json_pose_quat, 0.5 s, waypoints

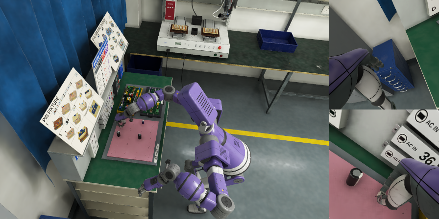R 707 -165 47, 0 0 -100, 100 -4 0, 0, tips 15 35 124, 16 56 125, 6 44 70, -10 40 62. L 420 380 197, 0 0 -100, -97 -26 0, 96, tips 15 12 123, 21 -106 124, 4 -106 125, -13 -107 122. Base. Camera 373 950 1480, 1 -68 -73, -100 -7 6
{"right": {"position": [0.707, -0.165, 0.047], "rotation": [0.000, 0.720, 0.694, 0.000], "gripper": 0.000, "thumb": [0.015, 0.035, 0.124], "index": [0.016, 0.056, 0.125], "middle": [0.006, 0.044, 0.070], "ring": [-0.010, 0.040, 0.062]}, "left": {"position": [0.420, 0.380, 0.197], "rotation": [0.001, 0.793, -0.609, 0.002], "gripper": 0.096, "thumb": [0.015, 0.012, 0.123], "index": [0.021, -0.106, 0.124], "middle": [0.004, -0.106, 0.125], "ring": [-0.013, -0.107, 0.122]}, "base": [0.000, 0.000, 0.000]}

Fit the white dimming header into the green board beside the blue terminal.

{"right": {"position": [0.661, -0.236, 0.092], "thumb": [0.017, 0.051, 0.118], "index": [0.019, 0.038, 0.118], "middle": [0.006, 0.044, 0.065], "ring": [-0.010, 0.041, 0.057]}}
